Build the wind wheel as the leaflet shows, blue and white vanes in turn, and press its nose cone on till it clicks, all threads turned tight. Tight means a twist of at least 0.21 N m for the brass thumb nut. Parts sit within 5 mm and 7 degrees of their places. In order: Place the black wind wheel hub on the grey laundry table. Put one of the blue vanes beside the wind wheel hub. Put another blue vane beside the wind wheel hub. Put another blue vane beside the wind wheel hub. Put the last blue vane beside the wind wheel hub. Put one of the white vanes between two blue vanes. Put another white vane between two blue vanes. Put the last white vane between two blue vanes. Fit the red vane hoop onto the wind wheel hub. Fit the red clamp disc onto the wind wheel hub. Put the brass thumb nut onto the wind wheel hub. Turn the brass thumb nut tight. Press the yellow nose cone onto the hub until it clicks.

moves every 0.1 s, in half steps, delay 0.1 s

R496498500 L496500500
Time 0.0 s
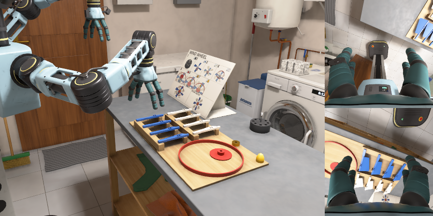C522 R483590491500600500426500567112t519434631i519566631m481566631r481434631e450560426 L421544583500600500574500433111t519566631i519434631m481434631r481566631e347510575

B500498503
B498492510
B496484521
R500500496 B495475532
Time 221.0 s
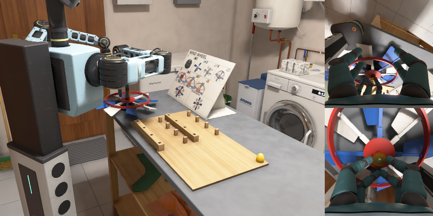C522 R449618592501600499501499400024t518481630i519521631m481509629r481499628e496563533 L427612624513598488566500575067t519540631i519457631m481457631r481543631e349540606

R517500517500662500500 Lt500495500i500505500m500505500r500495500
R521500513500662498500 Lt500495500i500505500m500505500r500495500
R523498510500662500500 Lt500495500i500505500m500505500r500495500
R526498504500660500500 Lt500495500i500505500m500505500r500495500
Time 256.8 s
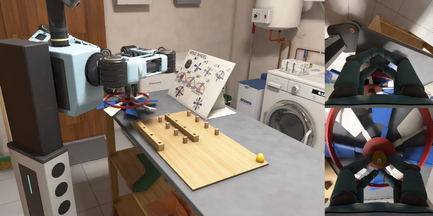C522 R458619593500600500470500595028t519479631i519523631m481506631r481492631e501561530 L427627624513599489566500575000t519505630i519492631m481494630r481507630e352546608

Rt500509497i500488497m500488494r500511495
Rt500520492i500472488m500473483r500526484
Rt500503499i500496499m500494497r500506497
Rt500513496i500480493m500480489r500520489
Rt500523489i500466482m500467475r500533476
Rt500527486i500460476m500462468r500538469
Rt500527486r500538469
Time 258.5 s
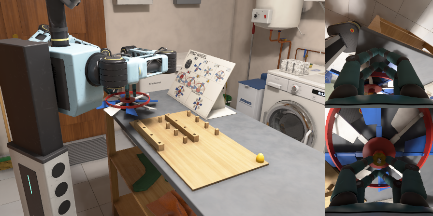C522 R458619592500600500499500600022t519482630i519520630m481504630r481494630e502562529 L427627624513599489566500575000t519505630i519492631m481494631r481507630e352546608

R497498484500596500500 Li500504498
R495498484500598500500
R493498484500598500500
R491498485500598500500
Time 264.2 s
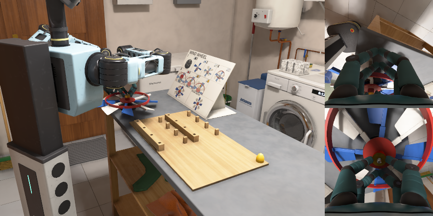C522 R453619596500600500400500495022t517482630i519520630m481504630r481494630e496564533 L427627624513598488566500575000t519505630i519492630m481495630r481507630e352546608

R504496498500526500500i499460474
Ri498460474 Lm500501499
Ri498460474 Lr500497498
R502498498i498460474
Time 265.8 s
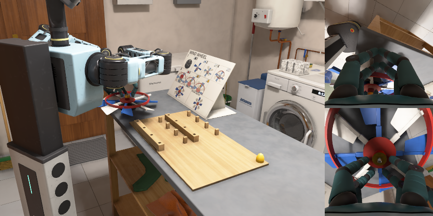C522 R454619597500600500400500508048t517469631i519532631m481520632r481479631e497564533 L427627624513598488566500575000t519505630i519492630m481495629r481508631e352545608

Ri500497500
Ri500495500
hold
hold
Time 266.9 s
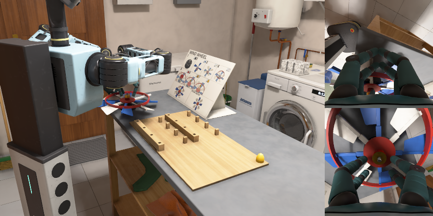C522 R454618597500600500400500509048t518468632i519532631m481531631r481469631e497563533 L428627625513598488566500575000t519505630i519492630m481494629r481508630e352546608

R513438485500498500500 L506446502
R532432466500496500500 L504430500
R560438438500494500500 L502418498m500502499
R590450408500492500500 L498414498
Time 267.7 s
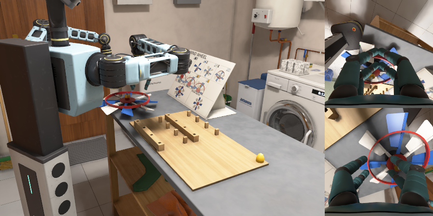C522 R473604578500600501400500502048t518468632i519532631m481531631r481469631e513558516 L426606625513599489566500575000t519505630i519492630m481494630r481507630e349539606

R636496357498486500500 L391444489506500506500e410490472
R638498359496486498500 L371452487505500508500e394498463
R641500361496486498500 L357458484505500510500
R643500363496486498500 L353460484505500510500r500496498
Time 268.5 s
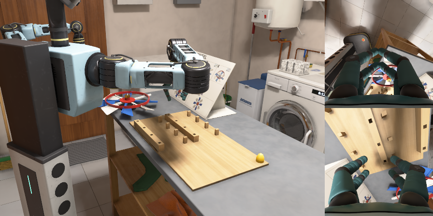C522 R517603536499600501401499488048t518468632i519532631m481531631r481468631e524559463 L387591623506600496566498575000t519505630i519492630m481494630r481507630e317543593

R632500352498486498500 L367466487505500510500
R632500350498488498500 L389472487503500510500
R632500350498486498500 L415480486
R634500351498486498500e456498431 L443486488501500508500
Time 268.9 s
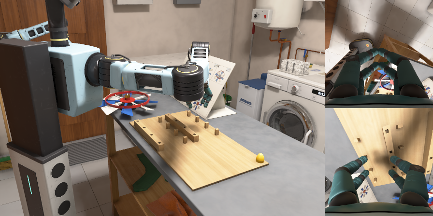C522 R537603514499600501402499480048t518468632i519532631m481531631r481468631e517558443 L367586621502600500566499575000t519505630i519492630m481494630r481507630e305555585

R636502353498486498500e465502452 L466492492
R638504355498488498500e476504468
R636512357498488498500e487502483
R636520357498488498500e498502498
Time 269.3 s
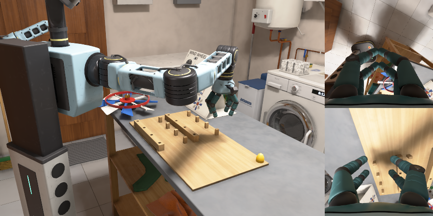C522 R558603492499600501404499473048t518468632i519532631m481531631r481468631e511558434 L362584620500600500566500575000t519505630i519492630m481494630r481507630e303559582

R634528359498486496500 Li500504499
R621536370498488496500
R599546390498490496500 Lr500497499
R574556419
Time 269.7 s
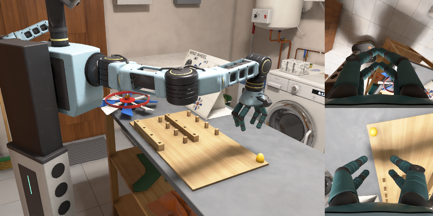C522 R578608472498600501406499467048t518468632i519532631m481531631r481468631e511558435 L362584620500600500566500575000t519505630i519492631m481494630r481507630e303559582

R543564451496496496500
R522564473
R507554486
R500538494
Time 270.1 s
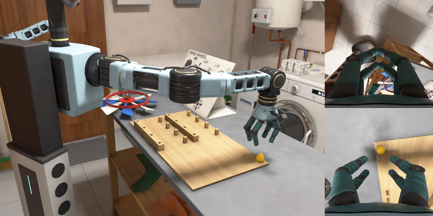C522 R586617464499600500406499465048t518468632i519532631m481531631r481468631e514559438 L362584620499600500566500575000t519505630i519492631m481494630r481507630e303559582

R500520498
hold
Lm500503499
R498500500
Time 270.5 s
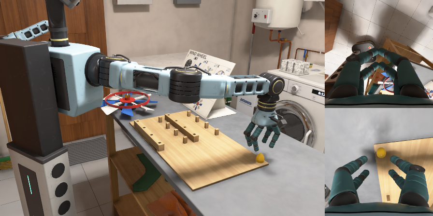C522 R586621464500600500406500465048t518468632i519532631m481531631r481468631e514559438 L362584620499600500566500575000t519505630i519492631m481494630r481507630e303559582

Lr500496498
hold
hold
Li500503498r500496499
hold
R496498500 L496500502
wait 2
R496498500 L496500500
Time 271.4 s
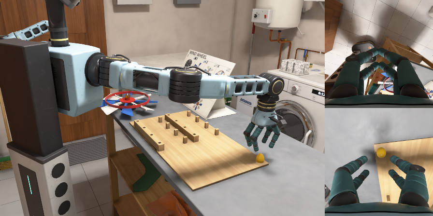C522 R586621464500600500406500465048t518468632i519532631m481531631r481468631e514559438 L362584620499600500566500575000t519505630i519492630m481494630r481507631e303559582

hold
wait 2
R494504500t500506500i500495500m500495500r500505500
R490510497
R488526497502502500500i500495500m500495500r500505500
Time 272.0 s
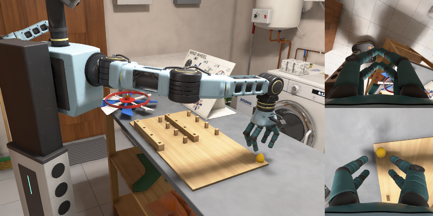C522 R585621464500600500406500465044t518471632i519530631m481530631r481470631e514559438 L362584620499600500566500575000t519505630i519492630m481494630r481507631e303559582

R488538497t500506500i500495500m500494500r500505500
R490546497t500506500i500495500m500494500r500505500
R494548498500502500500t500506500i500495500m500494500r500505500
R496538498t500506500i500495500m500494500r500505500
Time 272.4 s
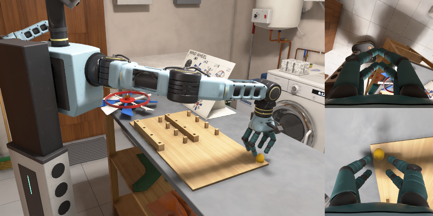C522 R584627464500600500406500466031t518478632i519525631m481523631r481476631e513559437 L362584620499600500566500575000t519505630i519492630m481494630r481507631e303559582

R498526500t500506500i500495500m500494500r500505500
R498514500t500506500i500495500m500494500r500505500
Rt500506500i500495500m500494500r500505500
Rt500501499i500501500m500494500r500505500
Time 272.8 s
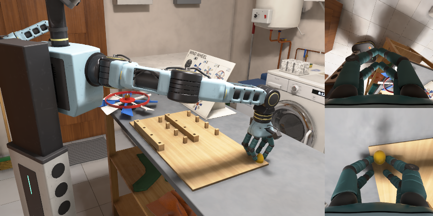C522 R584631464500600500406500466021t518483632i519521631m481517631r481481631e514559438 L362584620499600500566500575000t519505630i519492630m481494630r481507631e303559582

Rm500494500r500505500
Rm500494500r500505500
Ri500499500m500494500r500505500
Ri500499500m500494500r500505500 L498500498
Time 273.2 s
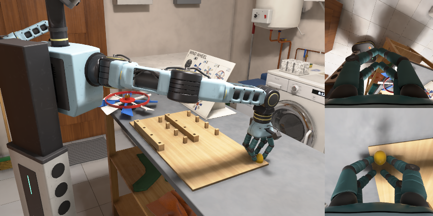C522 R584632464500600500406500466023t518483631i519523631m481510631r481487631e514559438 L362584620499600500566500575000t519505630i519492630m481494630r481507631e303559582

Rm500495500r500505500
Rr500505500
Rr500505500
Rt500504499i500492498m500492496r500507497
Rt500515494i500475490m500476486r500522487
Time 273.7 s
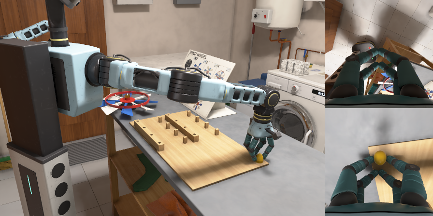C522 R584632464500600500406500466023t518483631i519523631m481506632r481491631e514559438 L362584620499600500566500575000t519505630i519492630m481494630r481507631e303559582

Rt500525487i500462479m500464472r500534474
Rt500527485i500458475m500462468r500537470
Ri500459475m500462468
hold
Li500504499
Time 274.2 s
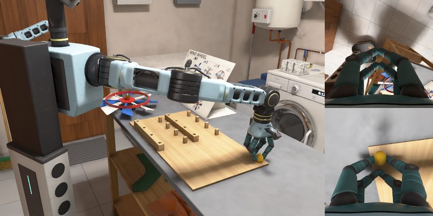C522 R584632464500600500406500466018t518486630i519520631m481503631r481494630e514559438 L362584620499600500566500575000t519505630i519492630m481494630r481507631e303559582

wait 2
R498494500
R498488498
R498472498
R498454498 Lm500503499
R498432500
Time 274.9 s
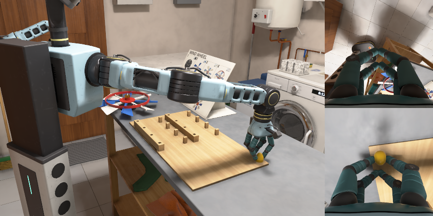C522 R584630464500600500406500466018t518486630i519520631m481503631r481494630e514559438 L362584620499600500566500575000t519505630i519492631m481494630r481507631e303559582

R496414500
R487404509
R474402522e489498483
R447418551500498500500e483500479
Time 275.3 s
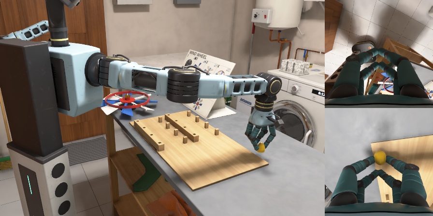C522 R584619464500600500406500466018t518486630i519520631m481503631r481494630e512558436 L362584620499600500566500575000t519505630i519492631m481493630r481507631e303559582

R419436579e483502477
R393458605
R374472622500498502500
R363482631500496502500
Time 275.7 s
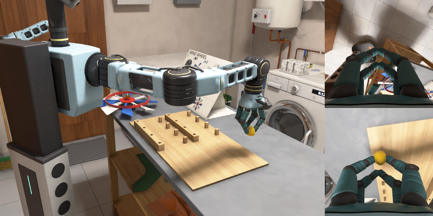C522 R574608474501600500406501465018t518486630i519520631m481503631r481494630e510558432 L362584620499600500566500575000t519505630i519492631m481493630r481507631e303559582

R359490635
R359494637
R359498639502496504500
R362500641
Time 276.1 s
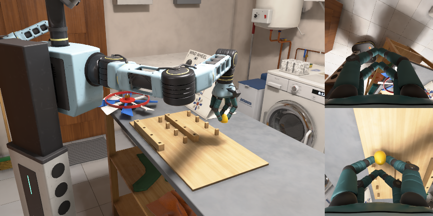C522 R554606495502600499407501464018t518486630i519520631m481503631r481494630e510557432 L362584620499600500566501575000t519505630i519492631m481493630r481507631e303559582

R366500645
R368500648502496502500 Li500503498
R368500648
R364500643e553508632 Le500502500
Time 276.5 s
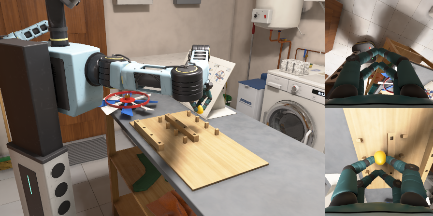C522 R534605517501600499407501462018t518486630i519520631m481503631r481494630e517558443 L362584620499600500566500575000t519505630i519492631m481493630r481507631e303559582

R359500637502498502500e545504643 Li500503499
R351498628502496502500e532500652
R347496624e519502662
R345496624502496502500e505502673
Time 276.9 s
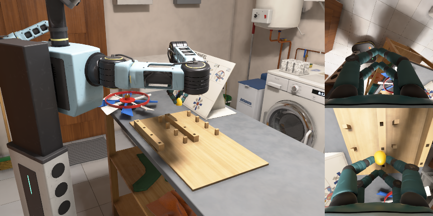C522 R513605539501600499408501461018t518486630i519520631m481503631r481494630e525559464 L362584620499600500566500575000t519505630i519492630m481493630r481507631e303559582

R347496626e488500680
R351496630502496502500e468498684
R353496633e446494681
R355496635
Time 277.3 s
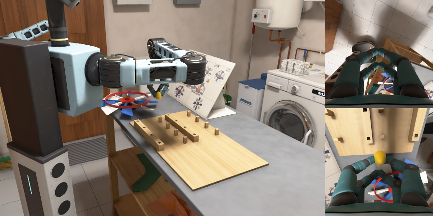C522 R491605559501600499409500459018t518486630i519520631m481503631r481494630e524559491 L362584620499600500566500575000t519505630i519492630m481493630r481507631e303559582

R357496635502498500500
R359496633504496500500
R363498627
R383510608t501525487i500459474
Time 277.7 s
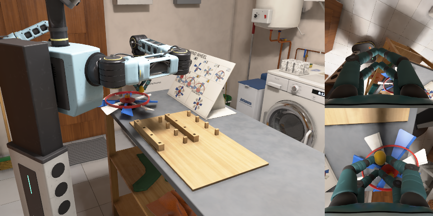C522 R469604580501600499409500458018t518486630i519520631m481503631r481494630e512558518 L361585621499600500566500575000t519505630i519492630m481493630r481507631e303559582

R406520584
R440528552
R468528526 Li500504498
hold
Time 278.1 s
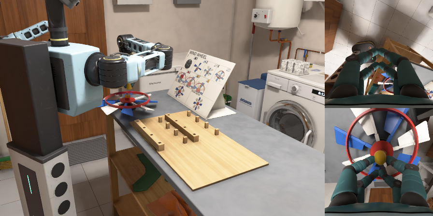C522 R453606595501600499410500457018t519486630i519520631m481503631r481494630e497558533 L361585621499600500566500575000t519505630i519492630m481493630r481507631e303559582

R496512502 Li500504499
hold
hold
hold
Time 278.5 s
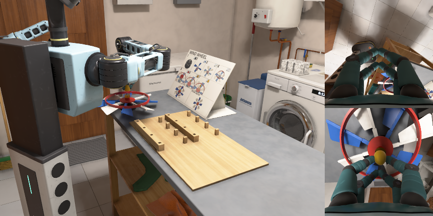C522 R452609597500600500410500457018t519486630i519520631m481503631r481494630e496559534 L361584620499600500566500575000t519505630i519492630m481493630r481507631e303559582

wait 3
R502498496 Lm500504499
R502500494
hold
hold
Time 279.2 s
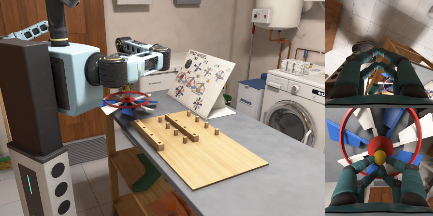C522 R452609597500600501410501457018t519486630i519520631m481503631r481494630e496559534 L361585621500600500566500575000t519505630i519492631m481494630r481507631e303559582

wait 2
R500504498500498504500
R500510496500498506500
R500512496
R500508496502500504500
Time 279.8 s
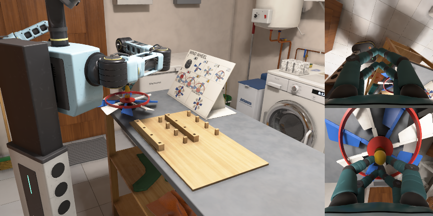C522 R452610596499600500410499457018t519486630i519520631m481503631r481494630e496560533 L361585621500600500566500575000t519505630i519492631m481494630r481507631e303559582

hold
R500502498500500502500t499525487i501459474
Ri501459473
Ri501459473
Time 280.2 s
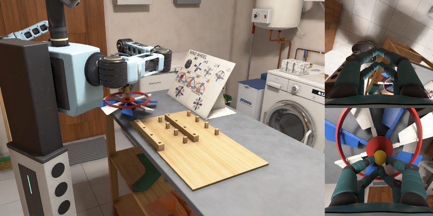C522 R452611596497600501410498457018t519486630i519520631m481503631r481494630e497561533 L361585620499600500566500575000t519505630i519492631m481494630r481507631e303559582

Ri501459473
Ri501459474
Ri501459474
Ri501459473 Lm500503498
Ri501459473
Ri501459473
Ri501459473 Lm500503499
Ri501459473
R500502496i501459473 Lr500497498
R500504496500500498500i501459473
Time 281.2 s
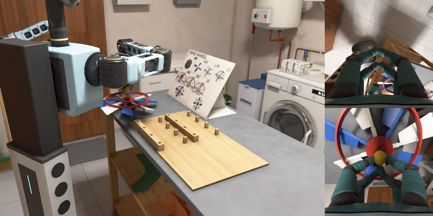C522 R452611597497600500410497456018t518486630i519520631m481503631r481494630e497561533 L361585621500600500566500575000t519505630i519492631m481494630r481507631e303559582

R500508496i501459473
R500512498i501459473
R500514498
R500512498
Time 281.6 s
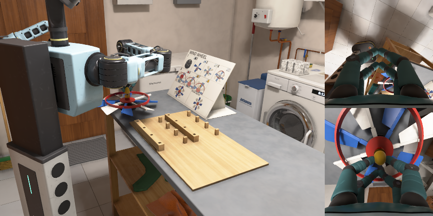C522 R452612596498600500410498456018t518486630i519520631m481503631r481494630e496561533 L361585620499600500566500575000t519505630i519492631m481494630r481507630e303559582

R500510496 Lr500496499
R502506496 Li500503498
R502504496
hold
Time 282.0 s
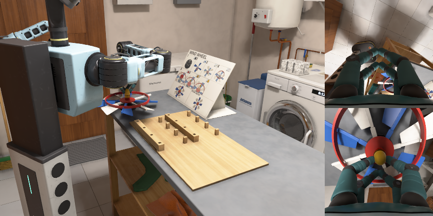C522 R452614596498600500410498456018t518486630i519520631m481503631r481494630e496562533 L361585621500600500566500575000t519505630i519492631m481494630r481507631e303559582

hold
R500504498
R500510498
R500512498
R500516496
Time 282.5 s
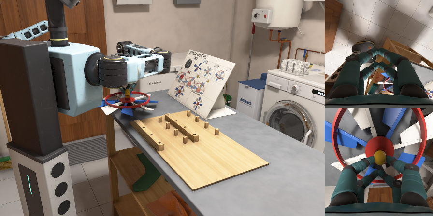C522 R452615596498600500410498456018t518486630i519520630m481503631r481494630e496562533 L361584620500600500566500575000t519505630i519492630m481494630r481507631e303559582

hold
hold
R502516498
hold
Rt501526486i500459475
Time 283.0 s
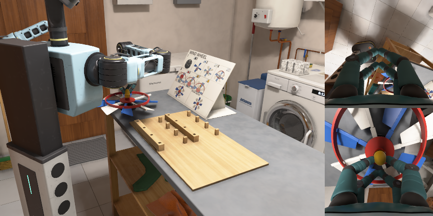C522 R452615596498600500410498456018t518486630i519520630m481503631r481494630e496562533 L361585620500600500566500575000t519505630i519492630m481494630r481507631e303559582

hold
hold
R502500498500500500500
hold
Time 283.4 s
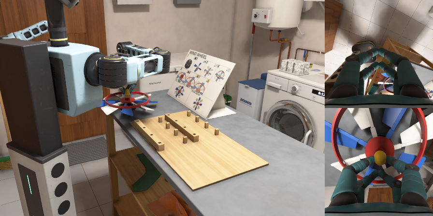C522 R452615597498600500410498456018t519486629i519520630m481503631r481494630e496563533 L361585620500600500566500575000t519505630i519492630m481494630r481507631e303559582

hold
hold
R500498496500500500500
hold
Rm500463468r500535471
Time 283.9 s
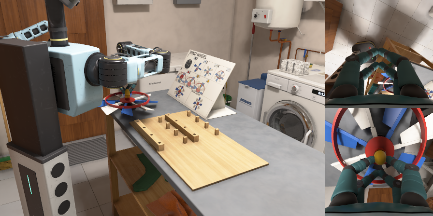C522 R452615597498600499410498456018t519486629i519520631m481503631r481494630e496562533 L361585620500600500566500575000t519505630i519492630m481494630r481507631e303559582

Rm500464468r500534471
Rt500518491i500469485m500473480r500525481
Rt500506498i500490497m500493496r500506496
R502500498t500499500i500501500m500505500r500495500
Rt500497500i500503500m500508501r500493501
Rt500495500i500505500m500510501r500491501
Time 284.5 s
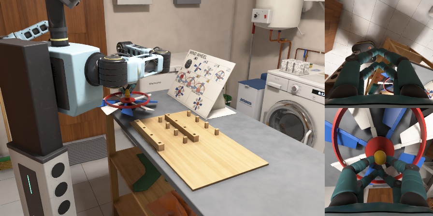C522 R452615597498600499410498456021t519485630i519522631m481505631r481492630e496562533 L361585621500600500566500575000t519505630i519492630m481494630r481507631e303559582

Rt500480501i500518500m500529501r500475501
Rt500476501i500526499m500531500r500472501
Rt500484501i500517500m500525499r500478500
Ri500505500m500513499
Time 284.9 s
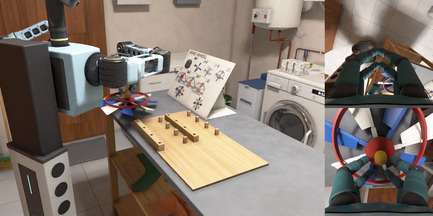C522 R452615597498600499410498456051t519469631i519536631m481527632r481472632e496562534 L361585621500600500566500575000t519505630i519492630m481494630r481507631e303559582

Ri500495500m500504499 Li500504499
R500500496
R500508496502500500500
R500514494504502500500
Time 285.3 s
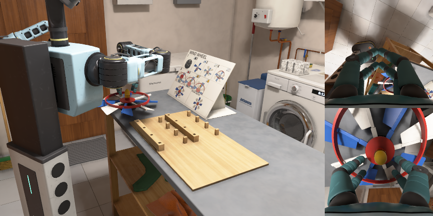C522 R452615597498600499410498456062t519462631i519540631m481539631r481461631e496562534 L361585620500600500566500575000t519505630i519492630m481494630r481507631e303559582

Rr500501500
R500506496m500499500
R500494498
R500484498
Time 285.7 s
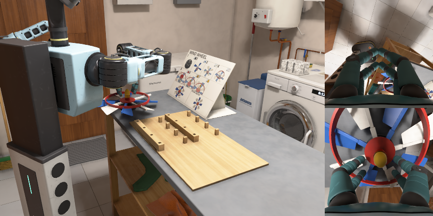C522 R452617596498600500410498457060t519462631i519538631m481539631r481461631e497563533 L361585620500600500566500575000t519505630i519492630m481494630r481507631e303559582

R500468498
R502452496
R504434496
R510420497500502502500
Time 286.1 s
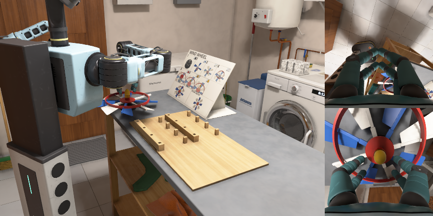C522 R452613596498600500410499457060t519462631i519538631m481538631r481461631e497562533 L361585621500600500566500575000t519505630i519492630m481494630r481507631e303559582

R528418498500506502500
R550422499500510500500
R580436501500514500500
R604448501500520500500
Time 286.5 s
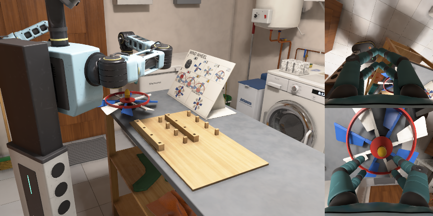C522 R455601597498600501409498459060t519462631i519538631m481538631r481461631e498556532 L361585621500600500566500575000t519505630i519492630m481494630r481507631e303559582

R622456502500524500500
R630464501500526500500
R624468500500526498500
R610472501500522498500
